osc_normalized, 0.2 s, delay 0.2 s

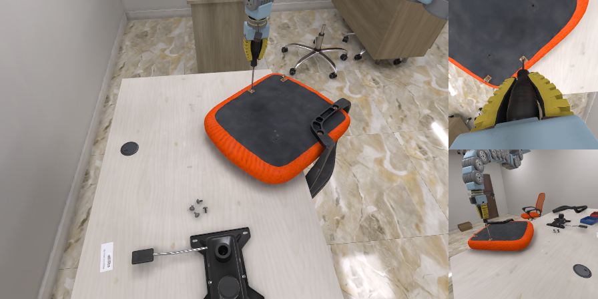R 790 94 240, 0 0 -100, 20 98 0, 17. Base. Camera -20 592 854, 57 -25 -78, -43 -90 -2

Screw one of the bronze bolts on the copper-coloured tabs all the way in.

[0.002, 0.000, -0.002, -0.003, 0.010, 0.684, 0.91, 0.000, 0.000, 0.000]
